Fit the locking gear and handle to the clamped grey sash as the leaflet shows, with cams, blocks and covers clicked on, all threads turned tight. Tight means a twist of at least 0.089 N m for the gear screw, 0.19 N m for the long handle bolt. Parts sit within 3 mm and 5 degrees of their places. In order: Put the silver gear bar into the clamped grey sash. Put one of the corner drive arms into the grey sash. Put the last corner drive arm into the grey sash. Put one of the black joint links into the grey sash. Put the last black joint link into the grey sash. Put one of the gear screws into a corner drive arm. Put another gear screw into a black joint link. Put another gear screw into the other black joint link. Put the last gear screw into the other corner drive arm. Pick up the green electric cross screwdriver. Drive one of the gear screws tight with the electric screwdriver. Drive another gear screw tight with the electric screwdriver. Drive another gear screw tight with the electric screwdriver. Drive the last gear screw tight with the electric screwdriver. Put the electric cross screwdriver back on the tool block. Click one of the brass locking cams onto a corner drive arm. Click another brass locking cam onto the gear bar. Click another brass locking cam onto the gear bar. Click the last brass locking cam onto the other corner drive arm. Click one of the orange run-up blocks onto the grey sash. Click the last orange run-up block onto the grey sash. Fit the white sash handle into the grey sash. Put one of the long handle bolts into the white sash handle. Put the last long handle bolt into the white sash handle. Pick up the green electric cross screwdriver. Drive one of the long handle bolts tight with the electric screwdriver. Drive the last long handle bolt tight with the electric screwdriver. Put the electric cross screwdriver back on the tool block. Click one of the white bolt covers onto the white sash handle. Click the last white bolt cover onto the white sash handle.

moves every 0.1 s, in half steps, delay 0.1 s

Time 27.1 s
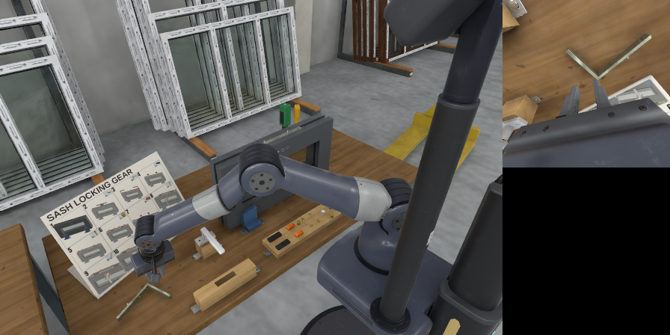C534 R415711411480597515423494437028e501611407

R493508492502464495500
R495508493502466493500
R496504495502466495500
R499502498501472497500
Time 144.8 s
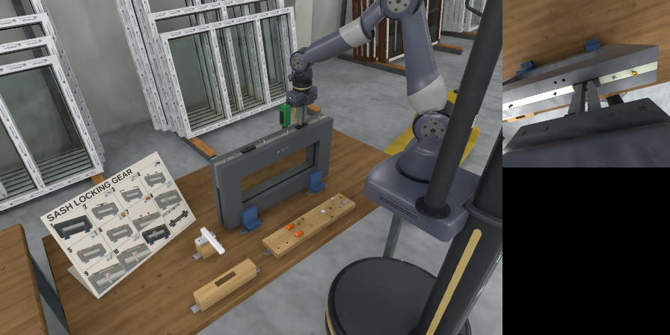C534 R538648532500600500580500560008e598540497

hold
hold
R503500501
R503502501
R502504499
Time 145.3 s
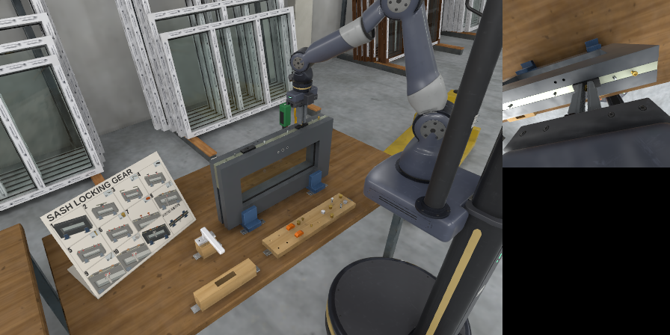C534 R538648532500600500580500560008e598540497

R502506499
hold
hold
R503500501
R504496500
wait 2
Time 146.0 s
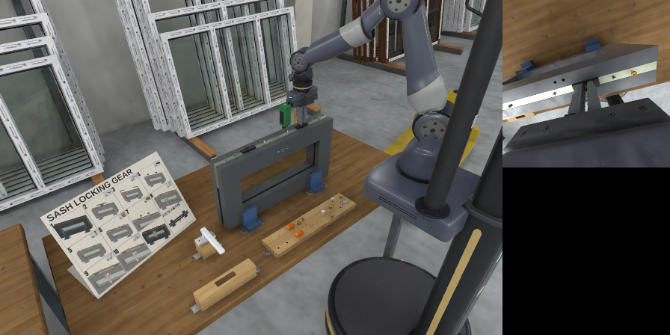C534 R538647532500600500580500560008e599540497

hold
R502502499
R502506499
R503506501
hold
